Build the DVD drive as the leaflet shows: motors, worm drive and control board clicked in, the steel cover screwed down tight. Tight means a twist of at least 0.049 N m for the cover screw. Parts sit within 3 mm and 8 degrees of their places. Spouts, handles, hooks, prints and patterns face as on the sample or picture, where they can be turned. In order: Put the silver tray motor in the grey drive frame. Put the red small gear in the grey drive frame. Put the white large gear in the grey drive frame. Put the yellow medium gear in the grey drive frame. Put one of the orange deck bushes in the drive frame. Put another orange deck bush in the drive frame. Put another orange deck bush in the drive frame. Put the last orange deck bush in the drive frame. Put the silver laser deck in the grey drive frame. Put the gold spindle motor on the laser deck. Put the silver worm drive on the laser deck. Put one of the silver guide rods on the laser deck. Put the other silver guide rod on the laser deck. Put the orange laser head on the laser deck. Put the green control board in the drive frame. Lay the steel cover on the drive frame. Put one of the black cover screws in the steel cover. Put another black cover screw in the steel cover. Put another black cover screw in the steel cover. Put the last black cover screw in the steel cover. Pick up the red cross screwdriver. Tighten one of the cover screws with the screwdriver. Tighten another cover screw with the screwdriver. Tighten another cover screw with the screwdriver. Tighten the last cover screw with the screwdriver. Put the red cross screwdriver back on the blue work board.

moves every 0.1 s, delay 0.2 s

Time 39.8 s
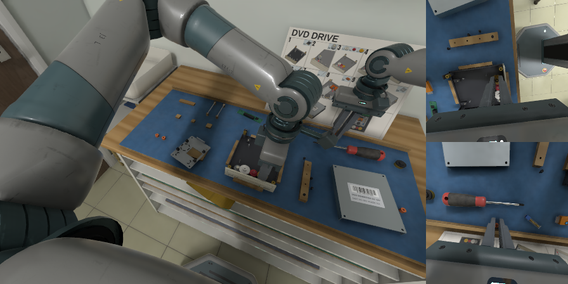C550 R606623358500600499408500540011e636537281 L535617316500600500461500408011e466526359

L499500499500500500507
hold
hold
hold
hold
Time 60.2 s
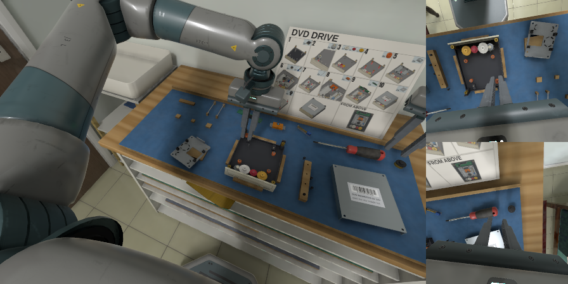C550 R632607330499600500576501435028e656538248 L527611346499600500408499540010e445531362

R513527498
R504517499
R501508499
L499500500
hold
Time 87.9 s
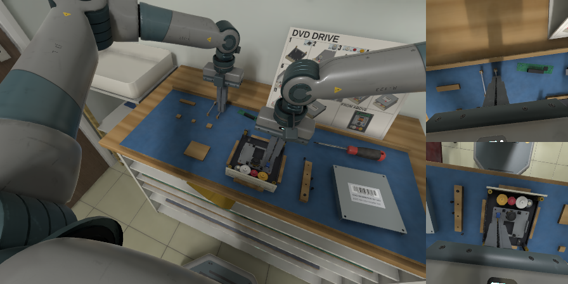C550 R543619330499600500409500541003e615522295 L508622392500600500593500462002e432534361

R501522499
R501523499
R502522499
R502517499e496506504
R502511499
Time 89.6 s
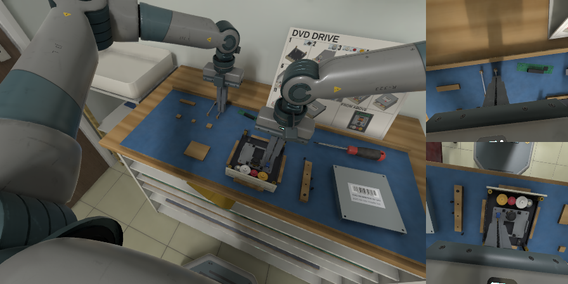C550 R543619330499600499409500541003e615522296 L508622392500600500593500462002e432534361

hold
hold
hold
R500502497500501500500
R499506496
R499510496
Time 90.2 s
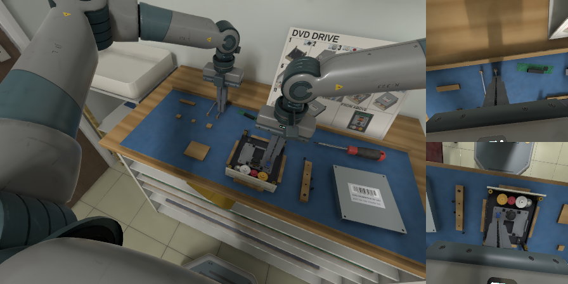C550 R543618330500600500409500541003e615521295 L508622392500600500593500462002e432533361

R499512497500501500500
R500514498
R500517498
R500518498
R500517498
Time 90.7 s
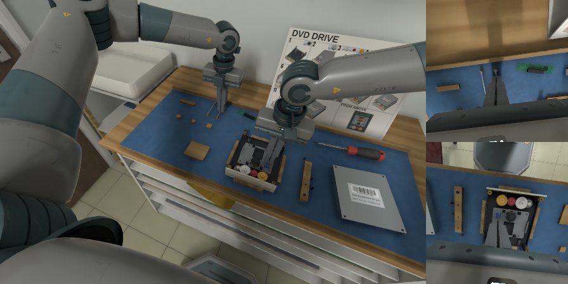C550 R543620330499600499409500541003e615522296 L508622392500600500593500462002e432534361

R500514498
R500509498
R500506498
R500503498
hold
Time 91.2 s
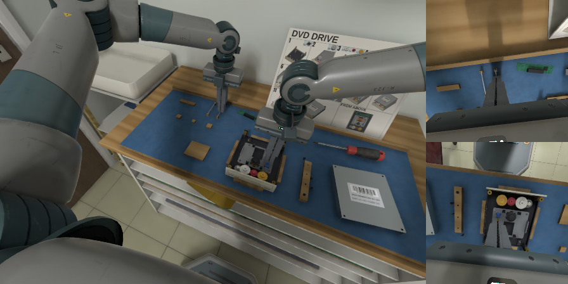C550 R543620330499600499409500542003e615523296 L508622393500600500593500462002e432534362

hold
hold
R499502498
R499501497
R500501497
hold
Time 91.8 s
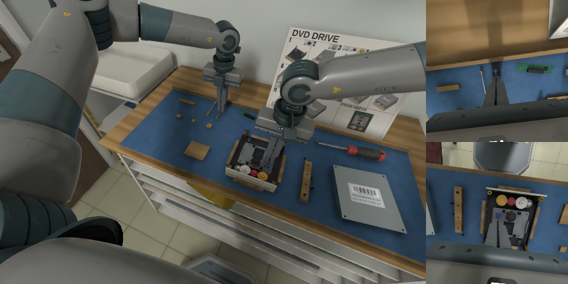C550 R543620330500600499409500542003e615522296 L508622392500600500593500462002e432534361

R501501499
hold
R501501500
hold
R500502500
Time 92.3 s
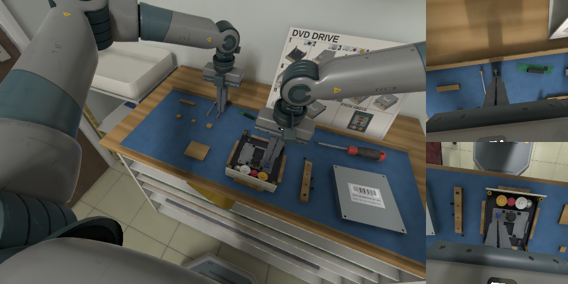C550 R543620330500600499409500542003e615522296 L508622392500600500593500462002e432534361

R499502500
R499502499
R499502498
R500502498
R501502497
R501503498
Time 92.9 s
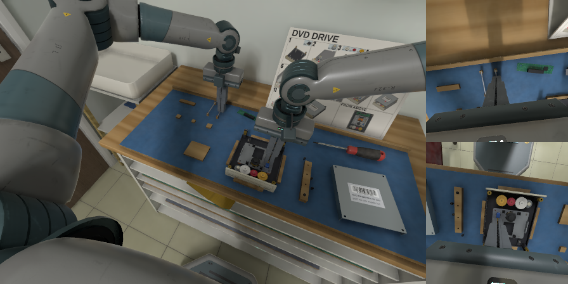C550 R543620330500600499409500542003e615522296 L508622392500600500593500462002e432534361

R501504499
R501508499
R500514499
R500519499
R501523499
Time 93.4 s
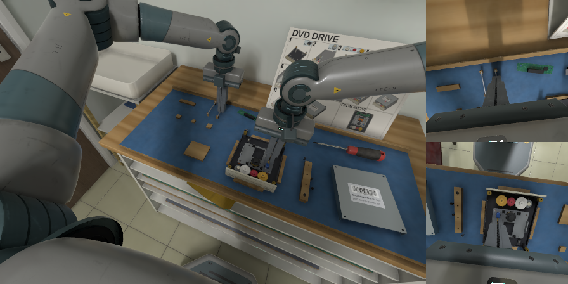C550 R543620330499600499409500542003e615522296 L508622392500600500593500462002e432534361

R501524499
R501523499
R501518499
R501512499
R501507499
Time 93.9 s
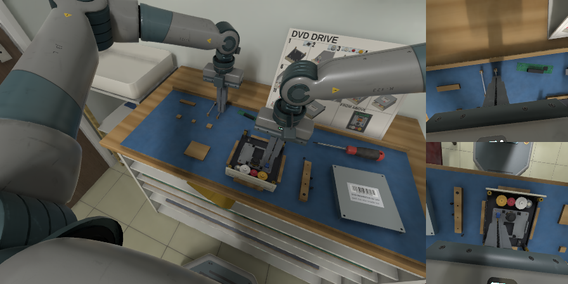C550 R543620331499600499409500542003e615524297 L508622393500600501593500462002e432534362

R501503499e497498501
hold
hold
hold
hold
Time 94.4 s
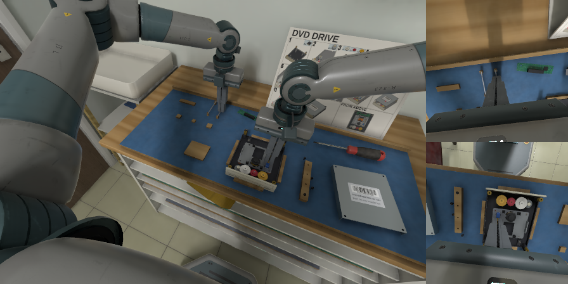C550 R543620330499600499409500542003e615522296 L508622392500600500593500462002e432534361

R500500499
R501498500
R502497501
R502496503
R502496503
hold
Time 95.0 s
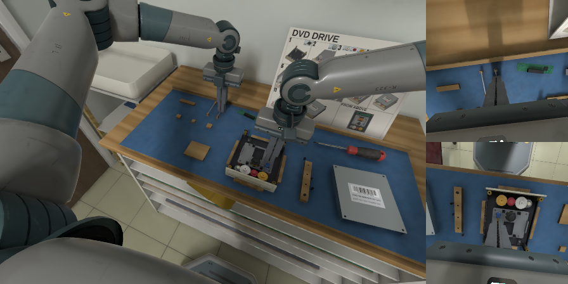C550 R543619330500600499409500542003e615521296 L508622392500600500593500462002e432533361

R501499500
hold
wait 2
R500503499
R500507499
R500510499
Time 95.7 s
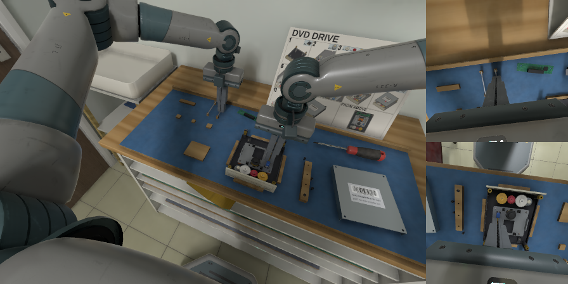C550 R543619331500600500409500542003e615521295 L508622392500600500593500462002e432533361

R501512499
R501514499
R501517499
hold
hold
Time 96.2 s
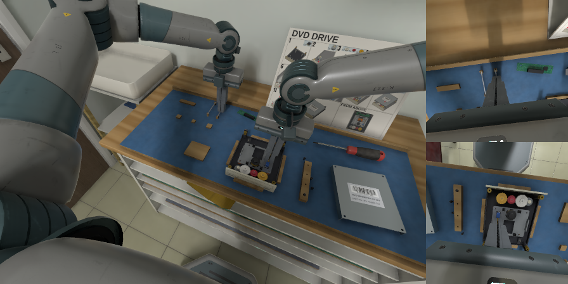C550 R543620332500600500409500542003e615522296 L508622393500600500593500462002e432534361

R501513498
R501509498
R501506498
R501503498
R501502498
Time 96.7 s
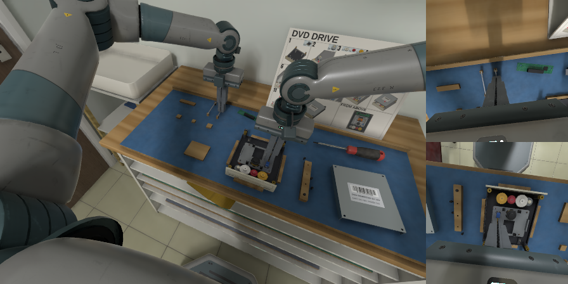C550 R543620332500600500409500542003e615523296 L508622393500600500593500462002e432534362

hold
hold
hold
R501500499500498500500
R501499499
R501499498500498500500
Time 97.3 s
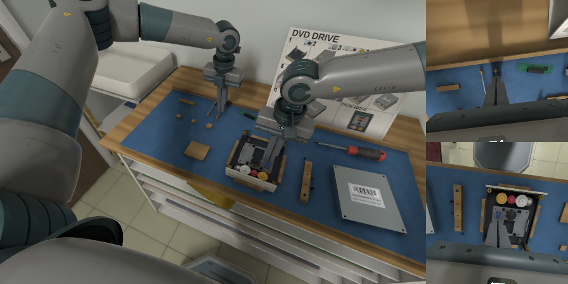C550 R543620331500600500409500542003e615522296 L508622392500600500593500462002e432534361

R501500498
hold
hold
R501501499
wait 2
R500501499
hold
R500502498
hold
R501503499
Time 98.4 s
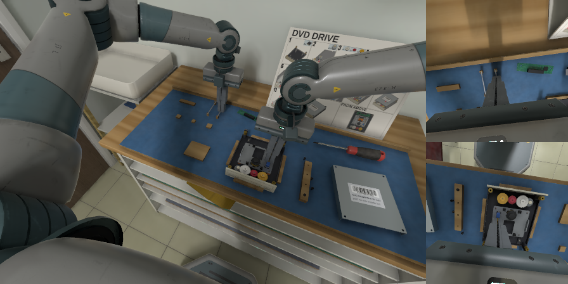C550 R543620331500600500408500540003e615522296 L508622392500600500593500462002e432534361

R501507499
R501511499
R501516499
R501519499
R501519498
hold
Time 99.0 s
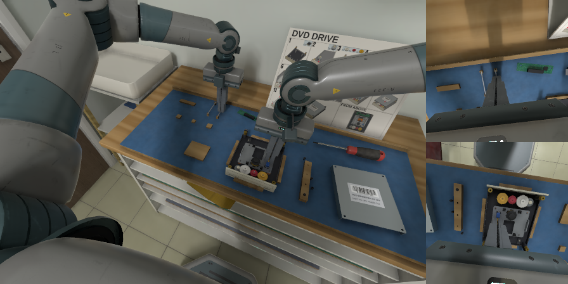C550 R544620332500600501408500540003e615523296 L508622392500600500593500462002e432534361

R501514498
R501509498
R501505498
R501502498
R501501498
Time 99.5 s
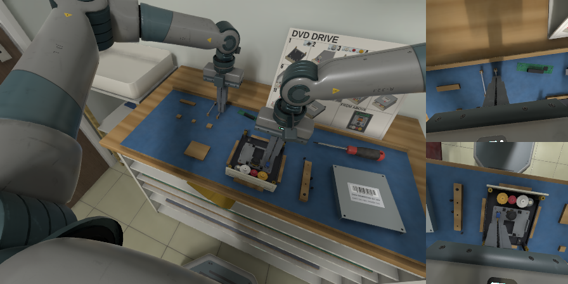C550 R544620332500600501408500540003e615523297 L508622393500600500593500462002e432534362

hold
hold
hold
R500499499500500500500
hold
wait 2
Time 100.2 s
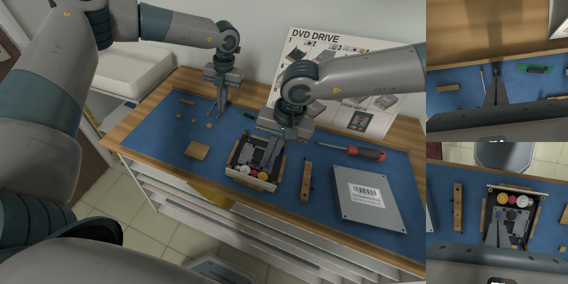C550 R543620331500600500408500540003e615523296 L508622392500600500593500462002e432534361

R500499499500500500510
R500499499500500500507
hold
hold
hold
hold
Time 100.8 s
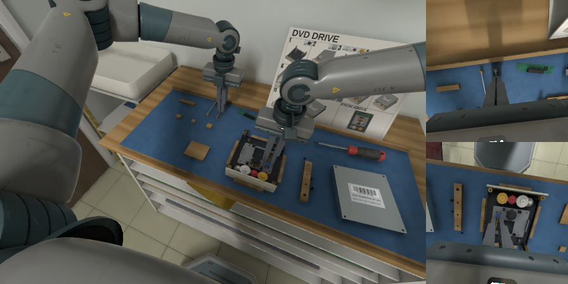C550 R543620331500600500408500540009e615523296 L508622392500600500593500462002e432534361

R501497498 L501497499
R501491498 L501493499
R504482498 L501484498
R512470498500499500500 L501472497
R526465498 L504464489
R544470498500498500500 L510464474
R558480498500497500500 L518471457
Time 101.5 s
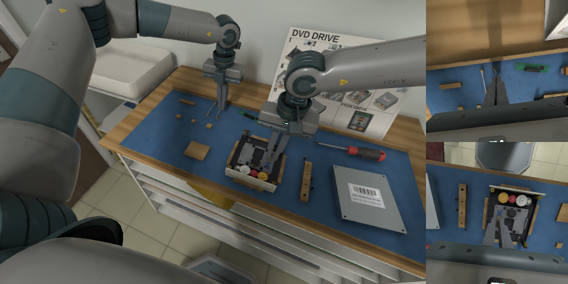C550 R545614331500600500408500540009e616520294 L508617392500600500593500462002e431532360

R568490497 L523482444500501501500
R572495498500497500500e542505460 L526491437
R574497498500497500500e540507459 L526496435e520488499
R572497498500497500500 L526498434499501500500e523488499
R569497498500497499500 L526499434
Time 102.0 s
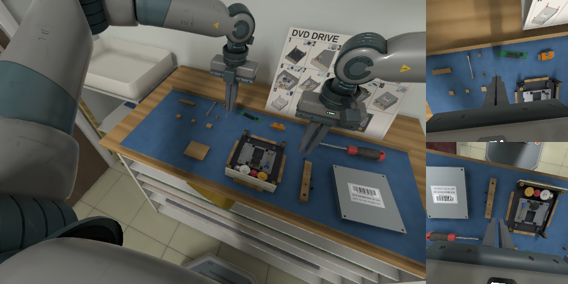C550 R565608331500600500407500537009e631518281 L514608377500600501592501462002e433525359

R561498498 L526500434
R549498498500498499500 L526503434499501500500
R534499498 L523509439
L518519451
R508499499 L512526466
